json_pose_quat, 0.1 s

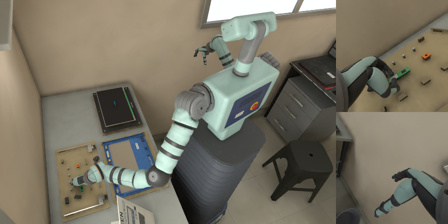R 467 -277 1062, 0 0 -100, 100 0 0, 81, tips 13 -10 103, 18 89 104, 3 90 105. L 207 680 832, 29 -8 -95, -26 -96 0, 3, tips 14 -27 90, 15 -48 91, 5 -37 61. Base. Camera -448 761 2005, 51 -45 -73, -59 -80 9
{"right": {"position": [0.467, -0.277, 1.062], "rotation": [0.001, -0.707, -0.707, 0.001], "gripper": 0.081, "thumb": [0.013, -0.010, 0.103], "index": [0.018, 0.089, 0.104], "middle": [0.003, 0.090, 0.105]}, "left": {"position": [0.207, 0.680, 0.832], "rotation": [0.020, 0.980, -0.131, 0.149], "gripper": 0.003, "thumb": [0.014, -0.027, 0.090], "index": [0.015, -0.048, 0.091], "middle": [0.005, -0.037, 0.061]}, "base": [0.000, 0.000, 0.000]}

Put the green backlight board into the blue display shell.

{"right": {"rotation": [0.001, -0.707, -0.707, 0.000]}, "left": {"gripper": 0.000, "thumb": [0.015, -0.032, 0.088], "index": [0.016, -0.045, 0.090], "middle": [0.005, -0.037, 0.058]}}
